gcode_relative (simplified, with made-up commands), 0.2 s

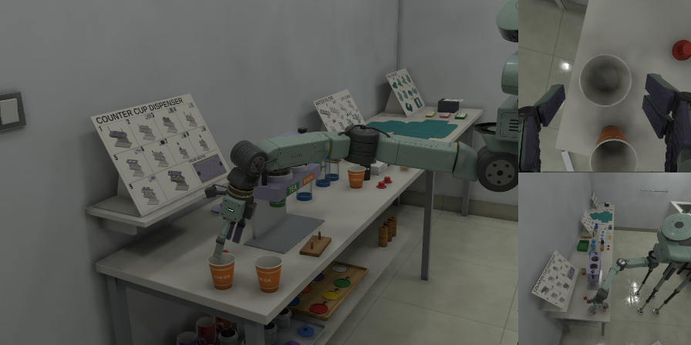R 785 467 120, 30 8 -95, 25 -97 0, 90. Base. Camera 47 1440 682, 52 -80 -29, -85 -53 -4

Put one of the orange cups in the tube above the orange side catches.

G91 G1 X2.8 Y-0.2 Z-9.7
